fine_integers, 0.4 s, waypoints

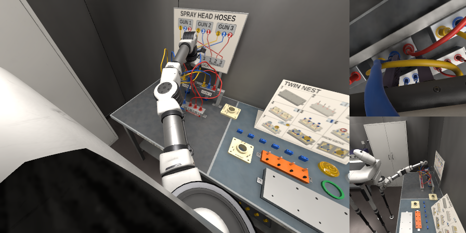R 901 322 203, 26 -8 -96, -27 -96 1, 27. Base. Camera 236 42 596, 56 36 -75, 53 -85 0
90133,32197,20307,30448,-4133,4120,2743,0,0,0

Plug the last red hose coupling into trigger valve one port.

90642,31943,18488,30446,-4130,4118,2443,-5,-2,0
